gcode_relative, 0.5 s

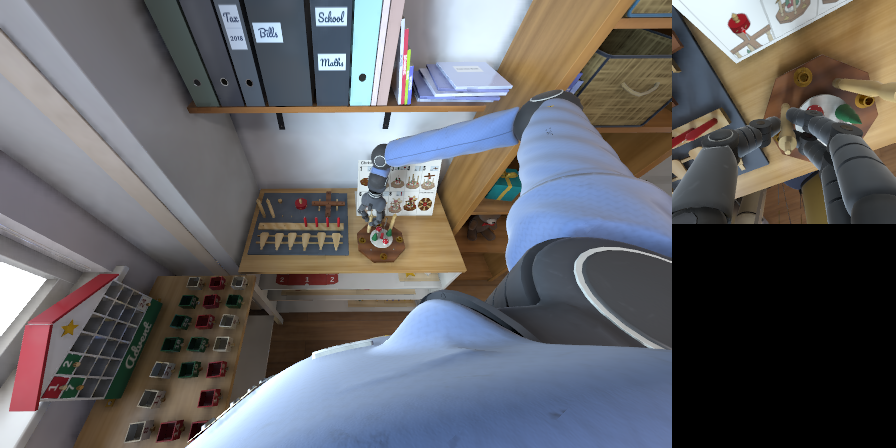R 671 -448 119, 1 -1 -100, -78 -62 0, 3, tips 0 -14 176, 15 12 177, -15 10 177. Base. Head -23 53. Camera 126 -38 979, 55 -23 -80, -39 -92 0

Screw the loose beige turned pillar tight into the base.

G91 G1 X0.7 Y-1.8 Z-0.5 A-0.1 B-0.2 C-52.4 S0.0
M100 (thumb) 0.0 1.0 -0.5
M100 (index) 0.0 -2.0 -0.4
M100 (middle) 0.0 -1.1 -0.4
